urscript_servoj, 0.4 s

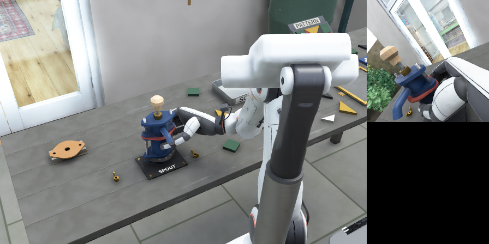R joints 26 21 127 68 86 -96, 565 71 106, -1 94 -33, 100 3 6, 50, tips 19 30 176, 29 101 178, 5 102 178, -18 98 172, -39 98 155. Torso joints 405. Base. Camera -330 465 944, 69 -37 -62, -48 -88 0
servoj([0.4534, 0.3632, 2.2105, 1.1788, 1.5088, -1.6818])
rq_move(161)
set_thumb([0.019, 0.030, 0.176])
set_index([0.029, 0.101, 0.178])
set_middle([0.005, 0.102, 0.178])
set_ring([-0.018, 0.098, 0.172])
set_little([-0.039, 0.098, 0.155])
set_torso([0.405])
set_base([0.000, 0.000, 0.0000])

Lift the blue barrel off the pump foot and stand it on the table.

servoj([0.4503, 0.2402, 2.2117, 1.1474, 1.4716, -1.5243])
rq_move(189)
set_thumb([0.025, 0.071, 0.164])
set_index([0.029, 0.078, 0.172])
set_middle([0.006, 0.089, 0.174])
set_ring([-0.017, 0.093, 0.172])
set_base([0.000, 0.000, -0.0001])
